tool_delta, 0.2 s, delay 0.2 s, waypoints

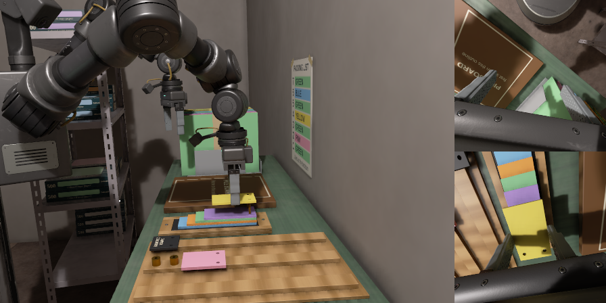R 6 270 816, 0 100 0, -5 0 100, 57. L -177 157 1172, 0 100 0, -45 0 89, 110. Base. Camera 349, -1 20 98, 100 4 0

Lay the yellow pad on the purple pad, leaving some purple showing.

R500500515500500500490 L501500499 B500500500
